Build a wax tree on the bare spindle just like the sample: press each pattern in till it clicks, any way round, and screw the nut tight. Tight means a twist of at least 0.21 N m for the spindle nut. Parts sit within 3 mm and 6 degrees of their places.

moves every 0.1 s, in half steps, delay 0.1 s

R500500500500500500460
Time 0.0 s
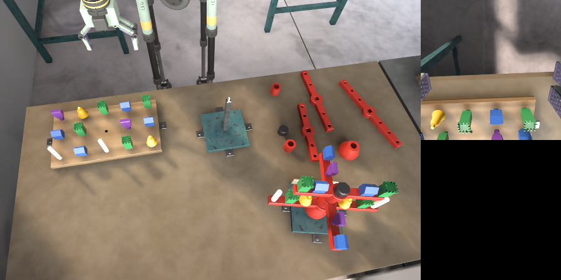C563 R432659409500600500599500513120e390626484

R519494490500496500460
R546486475500488500460
R575476456500480500460
R599470444500476500464
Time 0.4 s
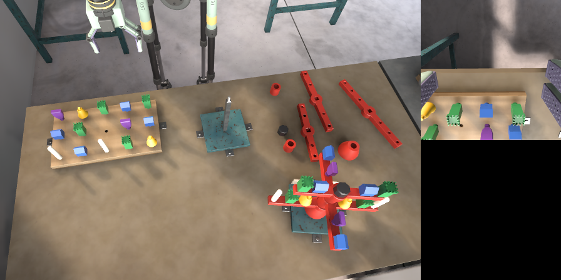C563 R441656403500600500598500521101e391622474

R607468440500474500500e525472373
R612466438500472500500e534482361
R612466436498472499500e548484364
R614466437498472499500e559486368
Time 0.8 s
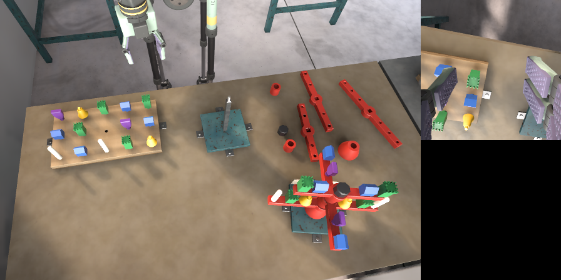C563 R465648390499600500591500541073e400616445

R609466439498472499500
R612466438499472497500
R610470437500472500500
R612470436498472499500e599474416
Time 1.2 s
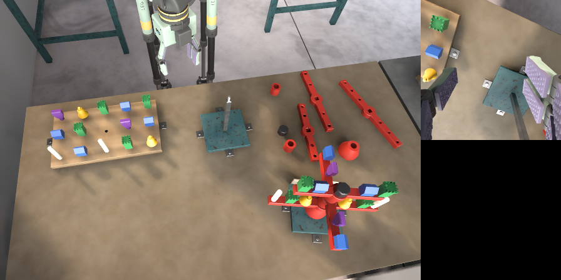C563 R489641377499600501581500559073e417611421

R601478444498476499500e590480434
R581488456498480499500e573492449
R551498468498486499500e546498469
R518502486
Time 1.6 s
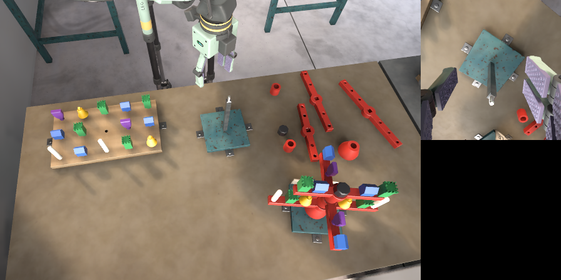C563 R506638367499600501571500570073e434609409

hold
hold
hold
hold
R530502494496502494500
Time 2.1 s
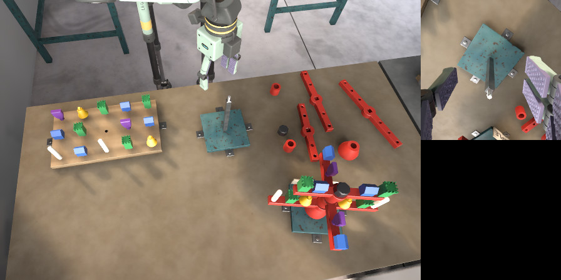C563 R507638367500600500571500570073e434608409

R565506486493506491500
R595512481491510490500e553520456
R612514477488512487500
R621518476486512486500e570522458
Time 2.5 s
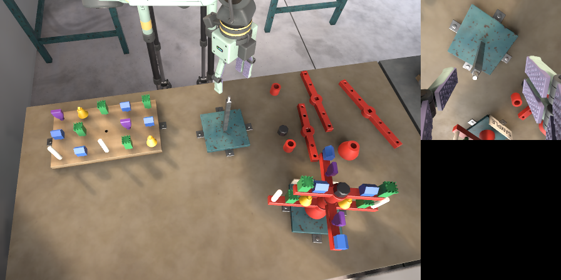C563 R522640364506600495575499567073e444611402

R618520477486512486500e571528459
R621524476486512486500
R621532476484512485500e576532465
R616540476484512485500e572540468
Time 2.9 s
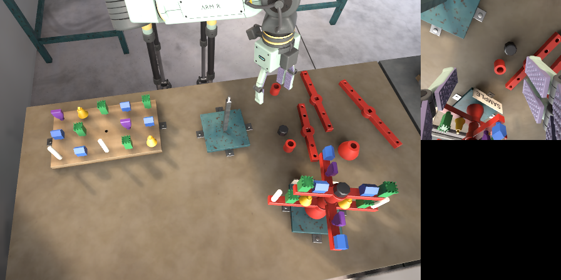C563 R548644359514598484580498560073e461617394

R614546477484510485500
R612552477485512488500
R609556478485512488500
R607560479485510488500e571524493
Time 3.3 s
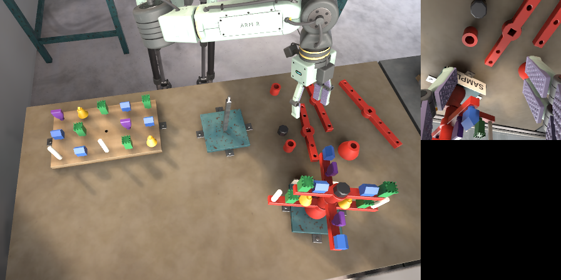C563 R572654354521594473585497553073e477624390

R605564478485510488500e570524497
R603566477485512490500e577528500
R599566476485510490500e577534502
R583560478486508491500e565532504
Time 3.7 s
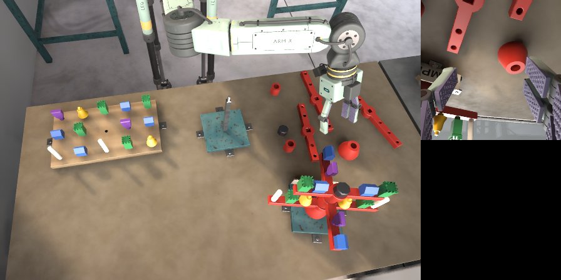C563 R594668349524589462589495546073e494630390

R560548482490506494500
R530526488
R508508495
R499500497499500497500
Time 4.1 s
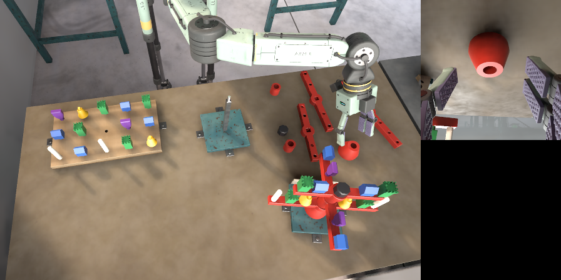C563 R605676346526586457590495543073e501633391

hold
R501506498
R502524490
R503544480
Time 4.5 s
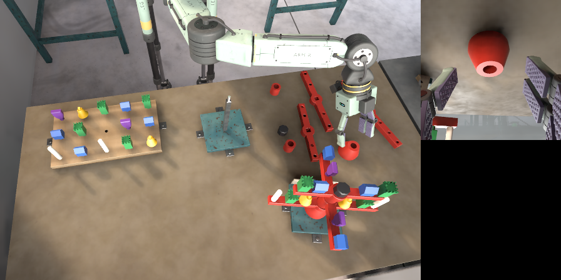C563 R605677346527586456590494543073e501635390

R509550478
R512546479
R508526486
R502510494
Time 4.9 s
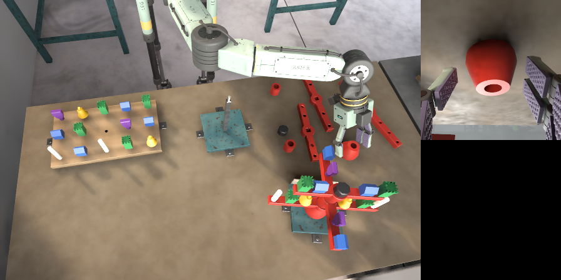C563 R607687341526586457590494543073e503641390

hold
hold
R500500500499500502460
R500500500499500502460
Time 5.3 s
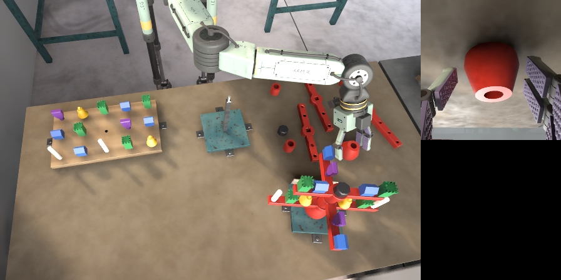C563 R607687341526586456590494543073e503641390

R500498500500500500460
R500498500501500498460
R500500500500500500460
R500502500500500500490e499492502
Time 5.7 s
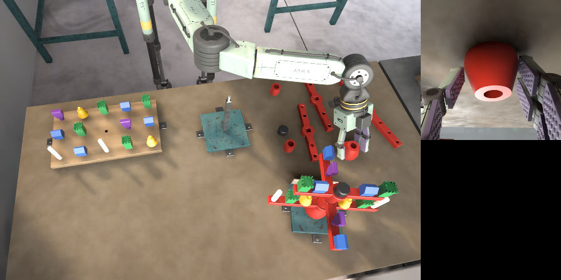C563 R607687341526586456590495543056e503641390

R500502500500500500490
R500502500500500500490
R493490502
R483470504500502500500
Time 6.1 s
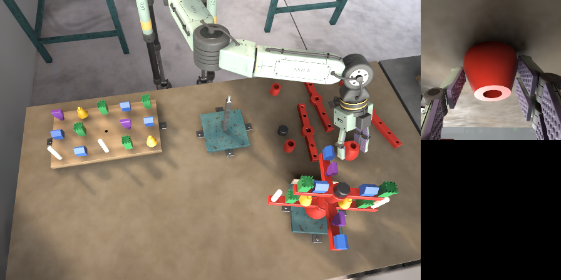C563 R607687341526586456590495543056e503639390

R459448508500504500500
R427432513500506500500
R404430517502508501500e408450495
R392432519502508501500
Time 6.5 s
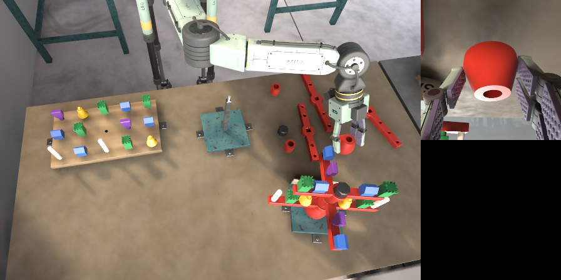C563 R595676343525586455591495541056e489631388

R390436520502510501500
R386440518502510501500
R388440519502510501500e405488508
R388440519501510503500e411490513
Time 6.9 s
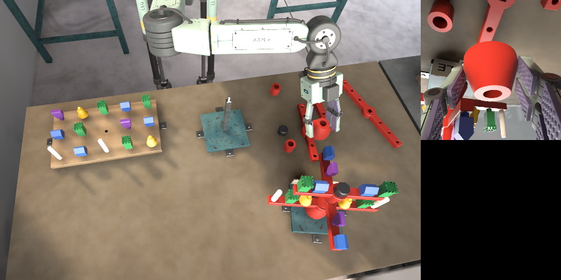C563 R571662347523586453594494535056e467626389

R388440519501510503500e413484520
R385438520502510501500e409478529
R387442521502510501500e414480533
R388442519502510501500e417482539
